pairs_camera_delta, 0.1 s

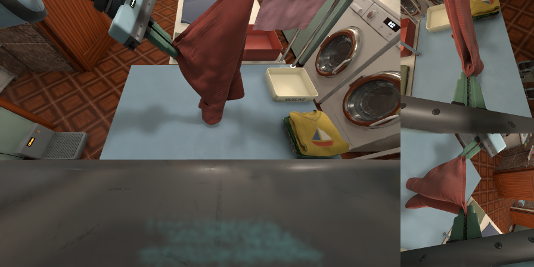R 104 -285 220, -62 3 79, -62 -63 -47, 3. L -68 -208 332, 66 27 71, -25 96 -13, 3. Base. Head 0 63. Camera 1319, 0 -45 -89

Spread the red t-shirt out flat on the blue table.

R: position x=+2 y=-5 z=+5 rotation rx=+0.0 ry=+2.9 rz=+5.8 grip=-3 | L: position x=-9 y=-13 z=-7 rotation rx=+4.0 ry=-4.0 rz=-1.2 grip=+2 | base forward=+0 left=+0 turn_left=+0.0
